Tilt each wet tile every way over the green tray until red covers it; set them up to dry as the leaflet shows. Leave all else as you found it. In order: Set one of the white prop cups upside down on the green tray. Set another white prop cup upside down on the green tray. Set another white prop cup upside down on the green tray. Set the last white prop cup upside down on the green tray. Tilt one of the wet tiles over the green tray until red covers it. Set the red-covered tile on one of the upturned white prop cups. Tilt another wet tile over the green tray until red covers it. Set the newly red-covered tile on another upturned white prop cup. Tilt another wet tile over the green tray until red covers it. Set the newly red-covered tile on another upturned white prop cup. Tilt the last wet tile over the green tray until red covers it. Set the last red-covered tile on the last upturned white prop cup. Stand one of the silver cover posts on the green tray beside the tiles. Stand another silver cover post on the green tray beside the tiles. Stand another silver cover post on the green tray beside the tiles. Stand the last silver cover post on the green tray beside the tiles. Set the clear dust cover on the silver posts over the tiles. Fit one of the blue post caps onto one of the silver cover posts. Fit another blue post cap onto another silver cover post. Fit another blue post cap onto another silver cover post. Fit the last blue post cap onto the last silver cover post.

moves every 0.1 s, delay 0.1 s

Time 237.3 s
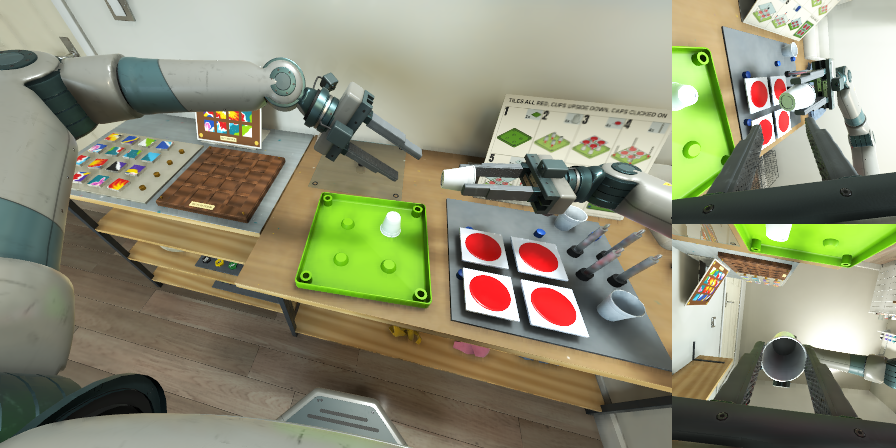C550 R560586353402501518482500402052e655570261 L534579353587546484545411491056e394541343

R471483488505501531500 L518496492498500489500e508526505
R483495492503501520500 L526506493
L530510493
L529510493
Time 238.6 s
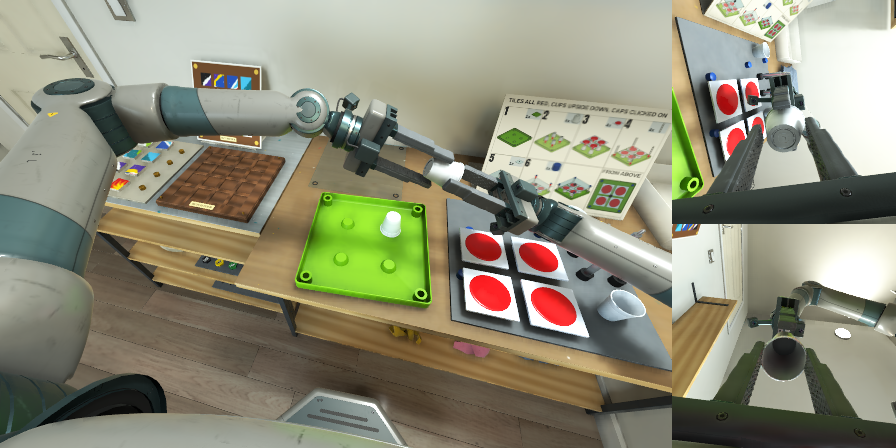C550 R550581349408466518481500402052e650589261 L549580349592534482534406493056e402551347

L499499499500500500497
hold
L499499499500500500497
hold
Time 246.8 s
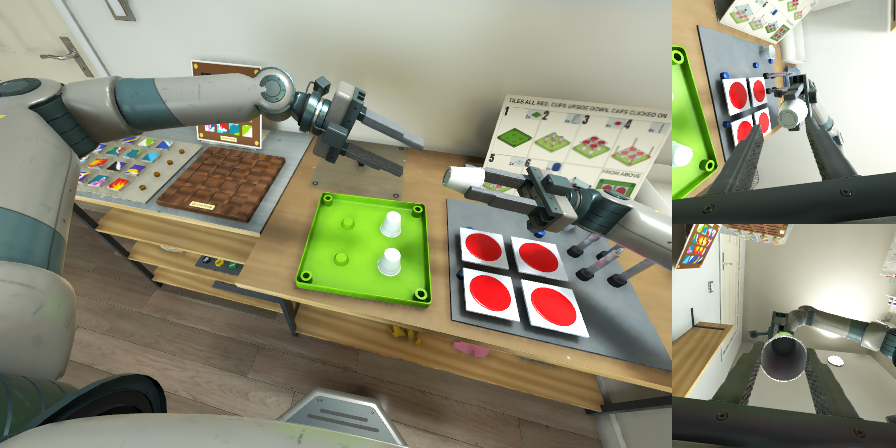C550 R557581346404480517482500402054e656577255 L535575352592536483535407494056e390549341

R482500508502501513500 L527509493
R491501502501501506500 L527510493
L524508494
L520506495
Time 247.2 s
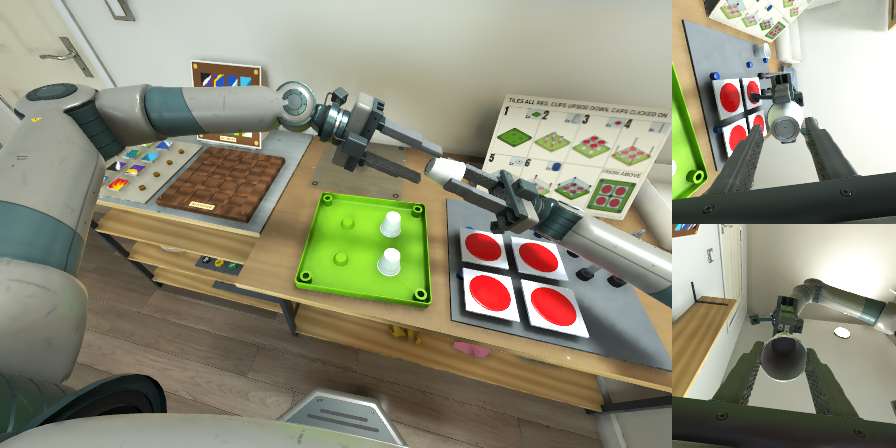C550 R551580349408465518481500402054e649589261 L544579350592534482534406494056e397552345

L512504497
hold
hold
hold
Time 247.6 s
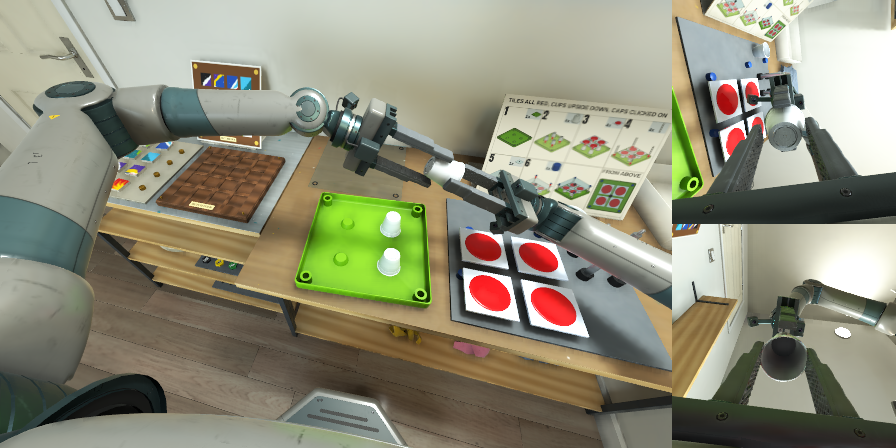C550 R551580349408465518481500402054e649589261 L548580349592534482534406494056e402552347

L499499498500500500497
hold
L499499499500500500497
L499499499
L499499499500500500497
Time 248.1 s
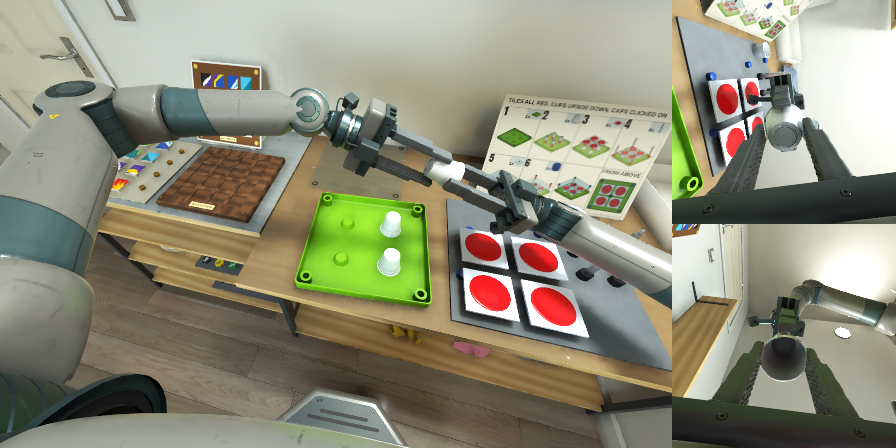C550 R551581349408465518481500402054e649589261 L548580349592534482534406494050e402552347

hold
L499499499500500500497
hold
hold
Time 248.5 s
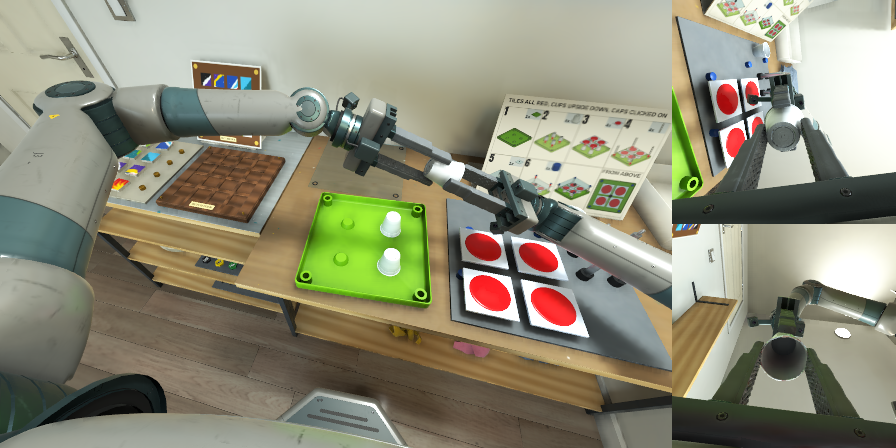C550 R551581349408466518481500402054e649589261 L548580349592534482534406494045e402552347

hold
R499499499500500500514
hold
hold
hold
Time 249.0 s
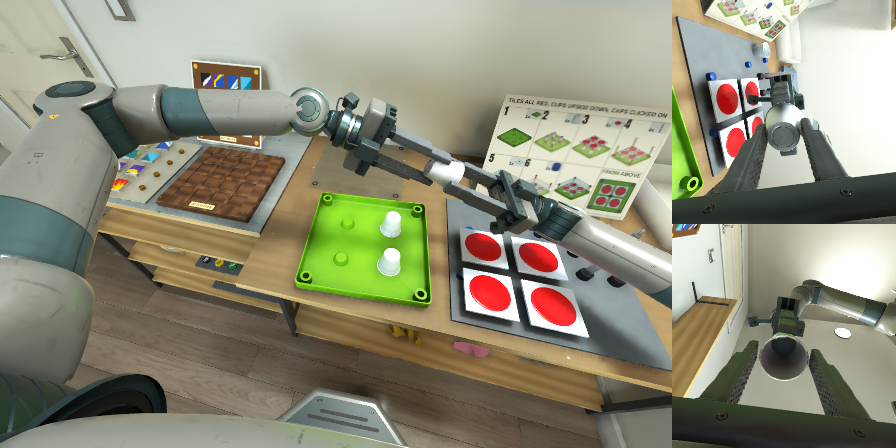C550 R551581349408466518481500402068e649589261 L548580349592534482534406494045e402552347

R504501498 L494497499
R514504496 L484493501
R527504496500500496500e502501495 L473491505501500503500e480491492
R539498499498500489500e514472489 L467491509502500509500e481475491
R549501504497500480500e518455491 L464507513504500519500
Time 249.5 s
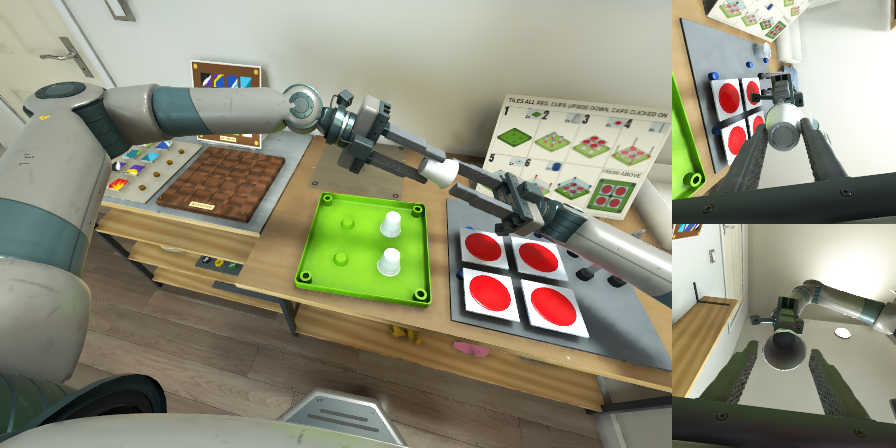C550 R555582348408466518481500402068e650589259 L544579350592535482535406494044e398552345

R560512510495500470500e518445494 L463534518506500530500
R566527514493500463500e512451500 L461560523507500539500
R571534517492500459500e506458507 L459572527507500544500
R574537517492500458500e502460511 L456574528508500546500
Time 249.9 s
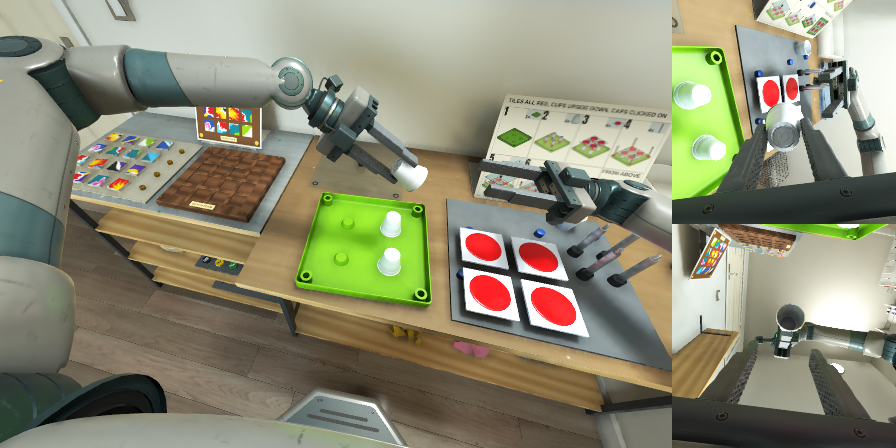C550 R574585351402497519481500402068e656573256 L532588356577562485560421488044e398536344

R575536517493500458500 L453573528508500546500
R576536516493500458500 L453570527508500545500
R577534516493500457500 L455565526508500542500
R578534516492500457500 L463556522507500535500e567496509
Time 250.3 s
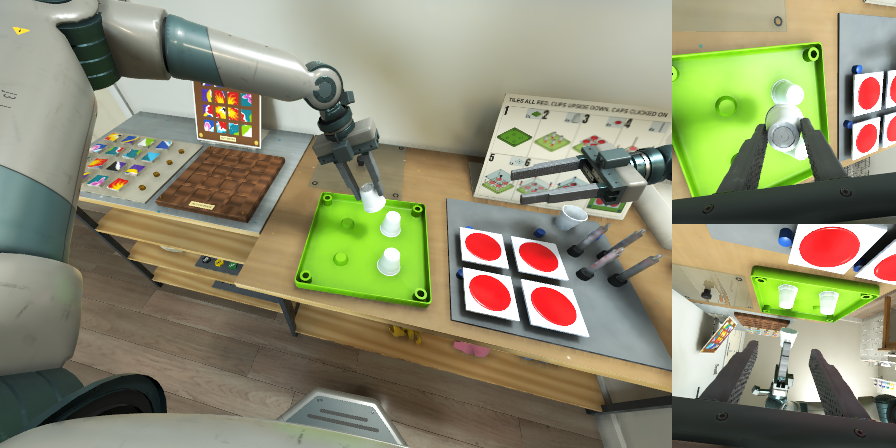C550 R600598357412544517482500402068e656560261 L517613366535593492592464483044e416523347

R579533516492500457500 L474544515506500525500
R580531515493500457500 L484530508504500515500
R580530515493500457500e481479535
R578528514493500458500e479482537
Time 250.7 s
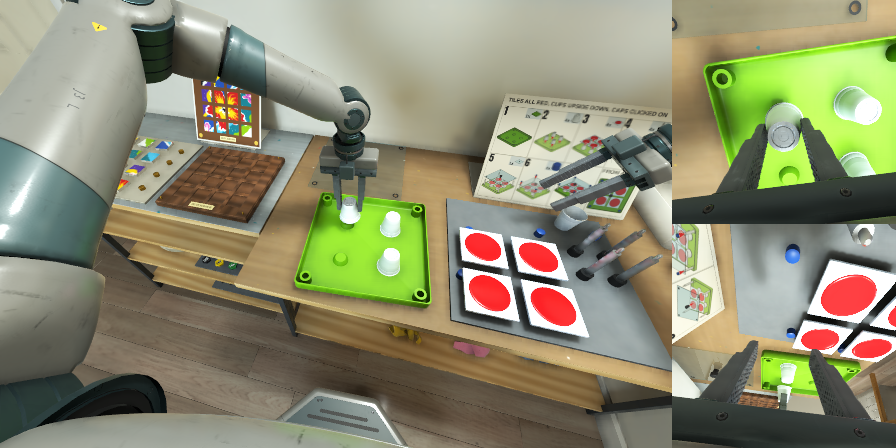C550 R628611362444582510481499402068e652552270 L507630372502600499598497481044e433522348

R575527514493499459500e476485539 L498501499
R564526512494499465500e478496534
R545524509496499475500e483503525
R525519505498499485500e489506516
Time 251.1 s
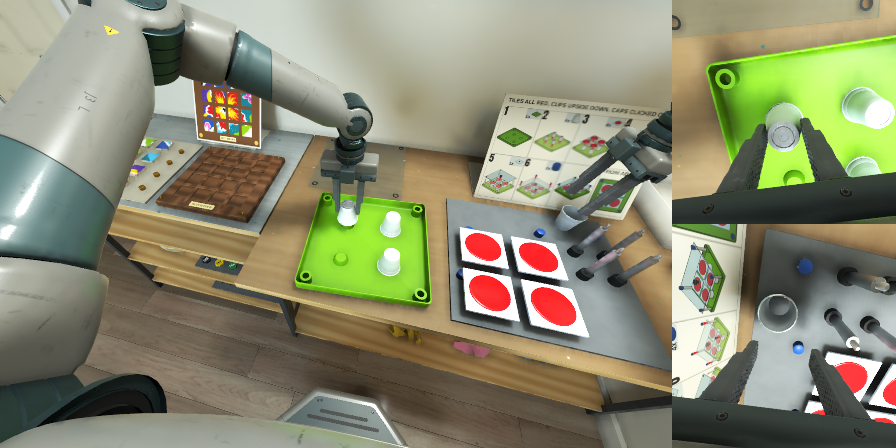C550 R655620366487599502480499402068e646546281 L506632373500600500598500481044e435523349

Re493505511
R501505500
hold
hold
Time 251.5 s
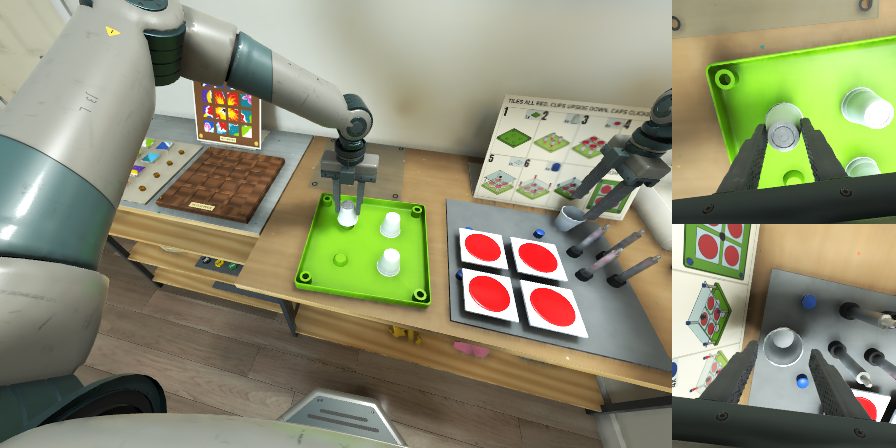C550 R662626368499600500481500402068e644548284 L506632373500600500598500481044e435523349

hold
hold
R499499499
R499503499 L500503499
R498510499 L500511500
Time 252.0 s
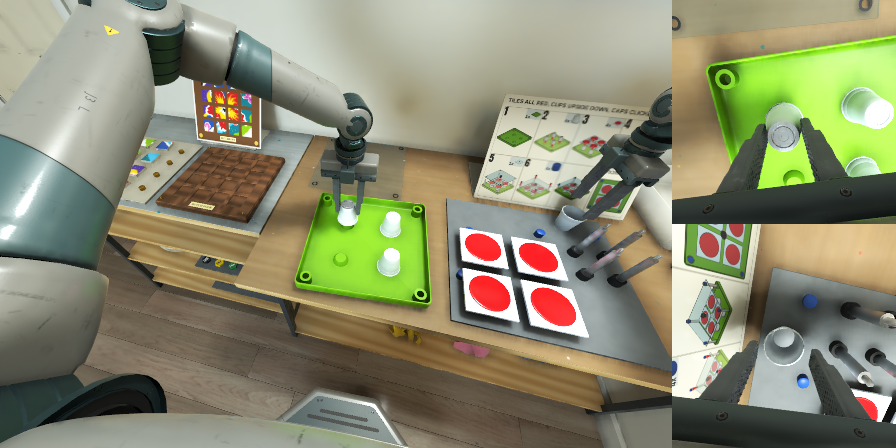C550 R662626368500600500481500402068e644548284 L506632373500600500598500481044e435523349

R498518499 L500517500e502520505
R498524499 L499519500e501525506
R499523499 L499514500e500521505
R499518499 Le501514503
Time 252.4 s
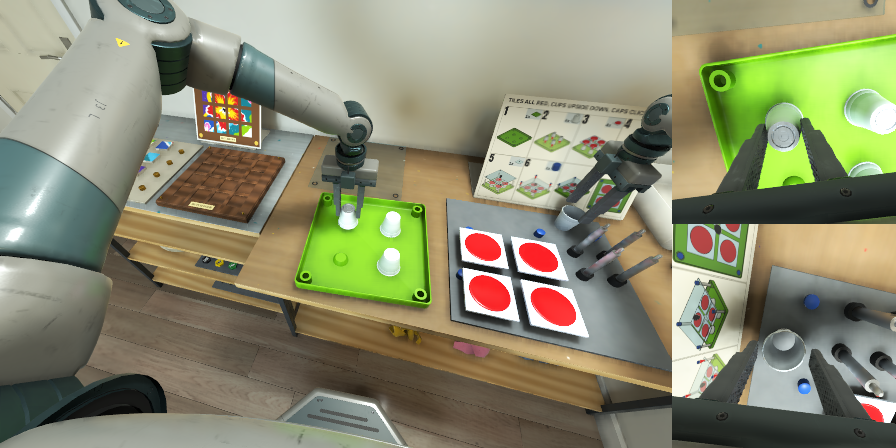C550 R662631368500600500481500402068e644551285 L507637373500600499598500481044e435527350

R499511499 L499502499501500500500
hold
hold
hold
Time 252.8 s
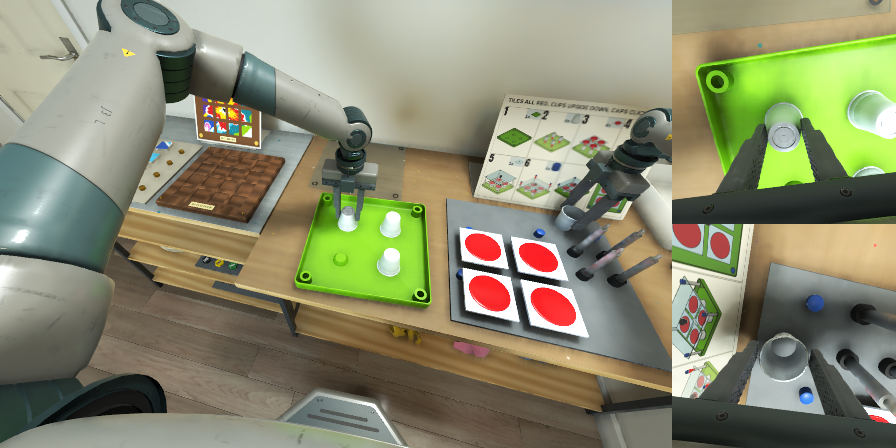C550 R662637368500600500481500402068e643553286 L507639373500600500598500481045e435530350

L499500499
hold
R498499499500500499497 L499500499500500500512
hold
R499498499500500500497
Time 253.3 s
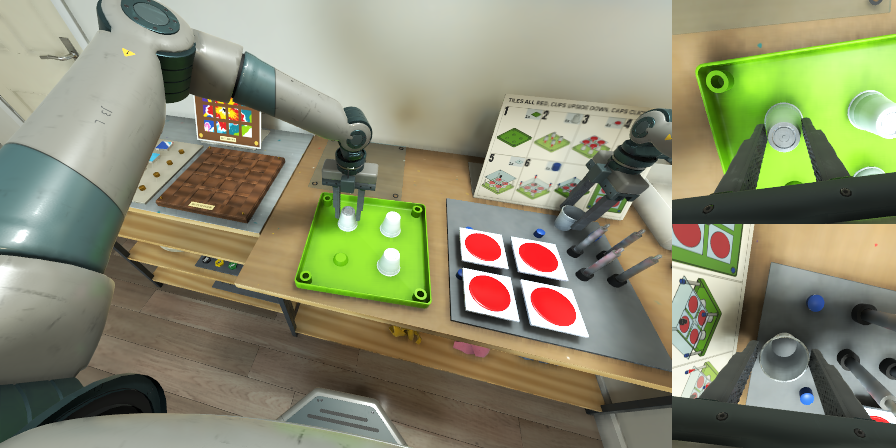C550 R662637368500600500481500402065e643553286 L507639373500600500598500481057e435530350

hold
R499498498500500500497
hold
R499499499500500500497
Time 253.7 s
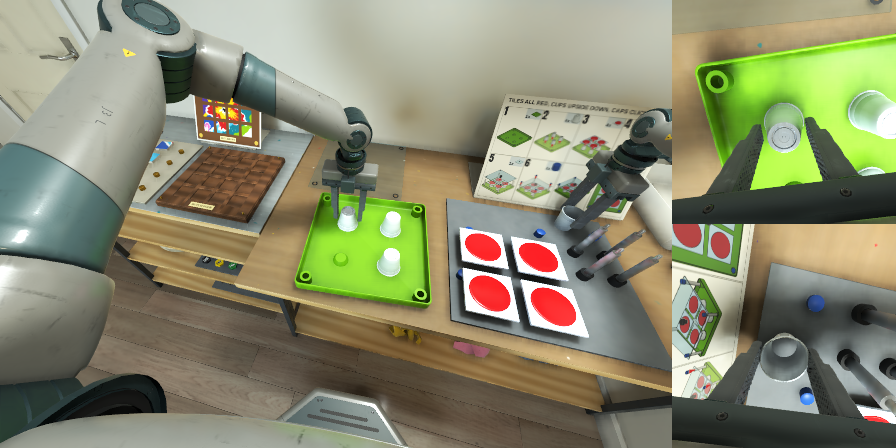C550 R662637368500600500481500402059e643553286 L507639373500600500598500481056e435530350

R499498499
R498498499500500500497
hold
R499496499 L499498499
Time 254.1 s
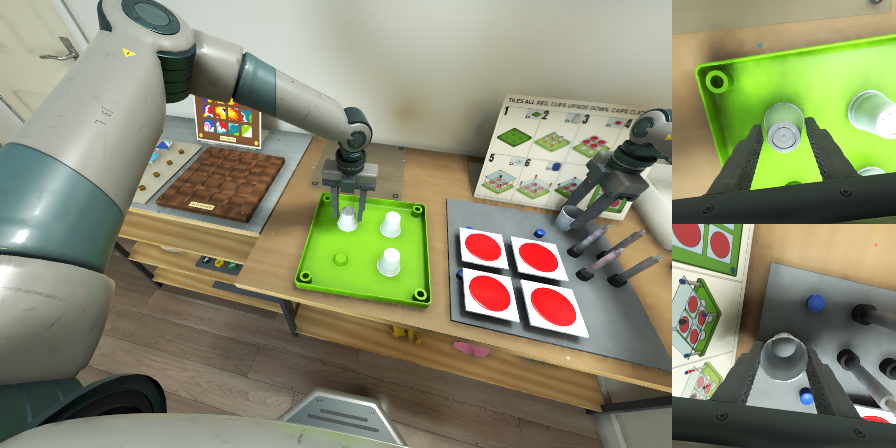C550 R662637368500600500481500402055e643553286 L507639373500600500598500481056e435530350

R499487499 L499492499
R496475498501500501500 L499484499
R481463496502500507500 L499476499
R463457493503500516500 L500469498500500498500
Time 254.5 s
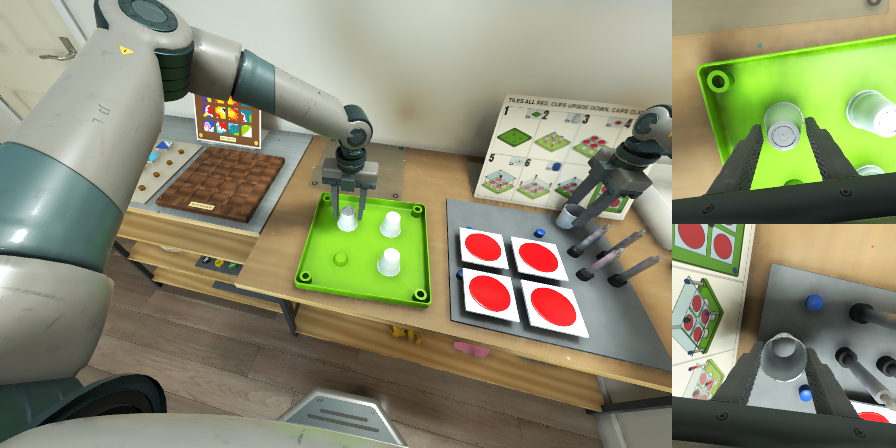C550 R661634368500600500481500402054e643552285 L507637373500600500598500481056e435528350

R441459489505500526500 L505462495499500492500
R425463487506500534500 L512456490497500485500
R415466485507500539500e516510473 L518452485495500476500e454497493
R412465484507500541500 L523449481494500470500
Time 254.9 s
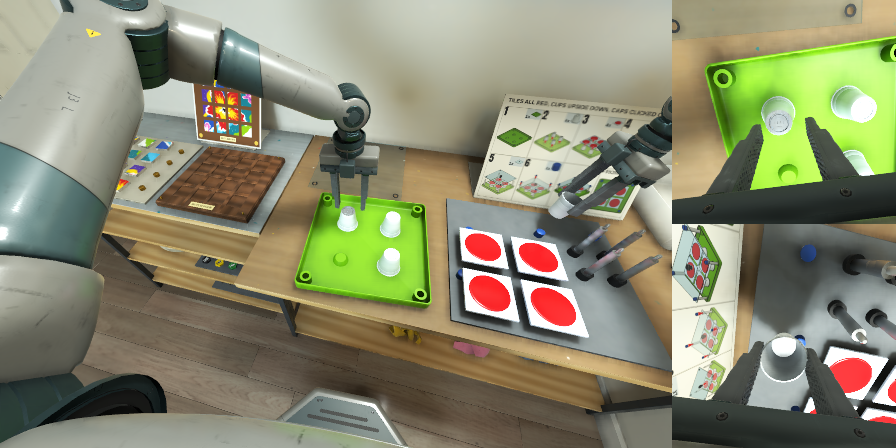C550 R644621365475597505481501402054e648549277 L508625371508600499598492481056e428524348

R411463484507500542500 L525447480494500466500
R412463484507500542500 L525445479494500465500
R414462484507500542500 L526444479494500465500
R415461484507500542500e507529480 L525443479494500465500e456532491
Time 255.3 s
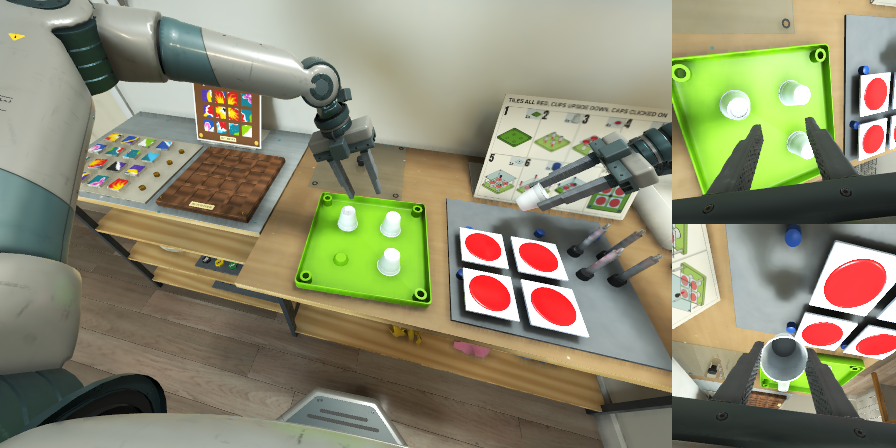C550 R615609361434574513481501402054e654555267 L517607365543590492588456483056e409526346

R417460483507500542500e504530483 L525442479494500465500e462536491
R418459483507500542500e501533487 L523442479493500465500e465541491
R419459483507500542500e497540493 L522442479493500465500
R421460483507500542500e493544498 L521447481494500467500
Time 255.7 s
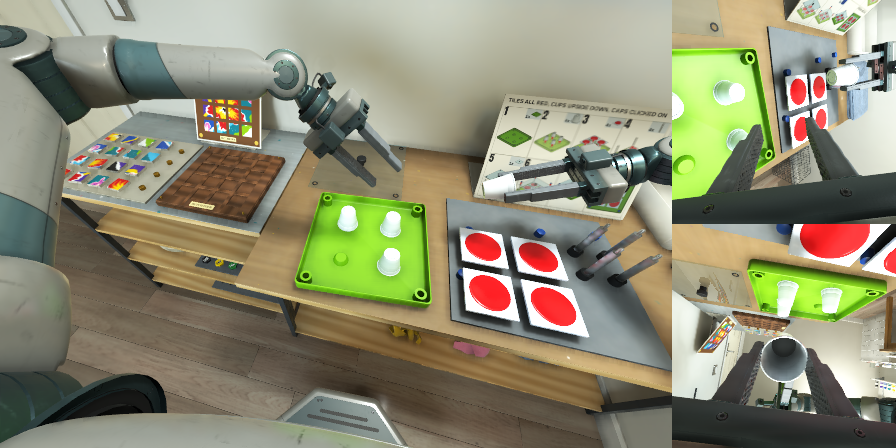C550 R586596356407533518481500402054e656564259 L526588358575565486564424488056e394537342

R425462484507500541500 L521466485496500475500
R431465485506501538500 L522486489497500484500
R446478487505501531500 L525502491498500491500
R463492491503501523500 L527509492
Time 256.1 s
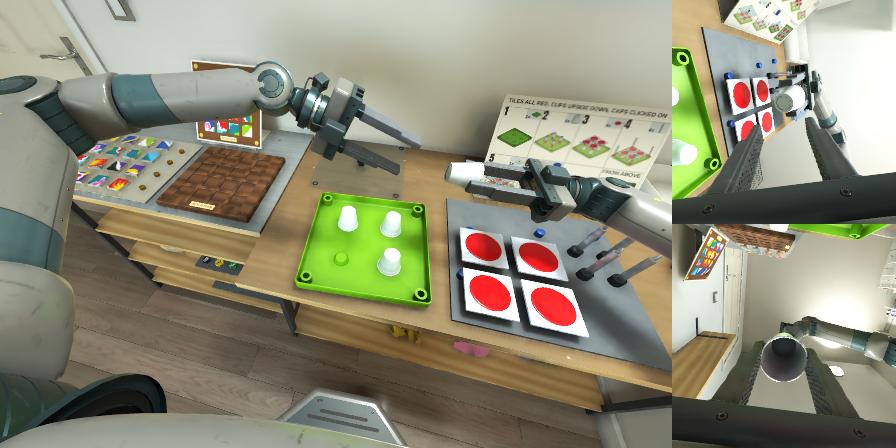C550 R560583351403486518482501402054e654579259 L534575353591538483537407493056e390550342

R480500494502500513500 L528510493
R490501497501500506500 L527510494
L524509495
L520507495
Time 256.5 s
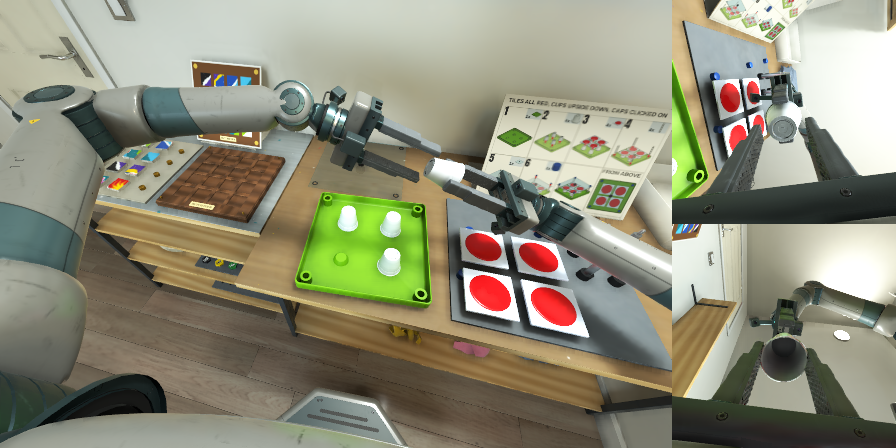C550 R550581349407467518481500402054e649591261 L543578350592534482534406494056e397553345

L512504496
hold
hold
hold
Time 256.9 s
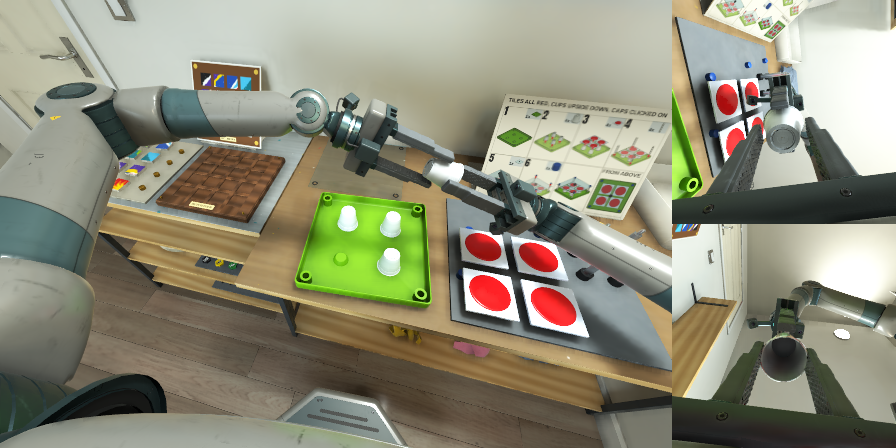C550 R550581349408466518481500402054e649591261 L549580349592534483534406494056e402553347

L499499499500500500497
L500499499500500500496
hold
hold
hold
